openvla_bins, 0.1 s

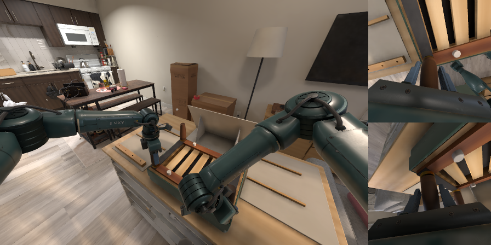R 144 260 406, 58 51 64, -44 -47 77, 46. L -134 162 566, -1 86 51, 44 46 -77, 45. Base. Camera 582, 0 -86 -52

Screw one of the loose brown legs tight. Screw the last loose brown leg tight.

128 123 125 128 128 128 106 128 128 128 128 128 128 104 128 128 128
